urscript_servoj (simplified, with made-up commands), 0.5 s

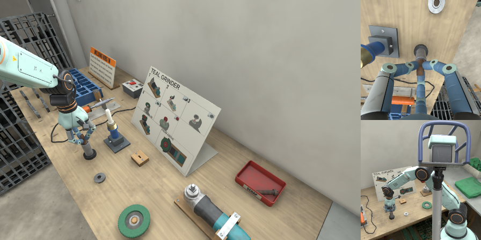R joints -43 34 93 -9 46 -108, 377 366 106, 0 0 -100, -91 41 0, 9, tips 0 -14 143, 10 6 142, -11 6 142. Torso joints 249. Base. Camera 277 -270 664, 54 53 -66, 71 -70 1
servoj([-0.7459, 0.5925, 1.6294, -0.1513, 0.8024, -1.8784])
rq_move(238)
set_thumb([0.000, -0.014, 0.143])
set_index([0.010, 0.006, 0.142])
set_middle([-0.011, 0.006, 0.142])
set_torso([0.249])
set_base([0.000, 0.000, 0.0000])

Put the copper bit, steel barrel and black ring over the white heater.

servoj([-0.7656, 0.4566, 1.5575, -0.1316, 1.0093, -1.8943])
rq_move(228)
set_thumb([0.000, 0.008, 0.128])
set_index([-0.017, -0.010, 0.119])
set_middle([0.017, -0.010, 0.118])
set_base([0.000, 0.000, -0.0004])
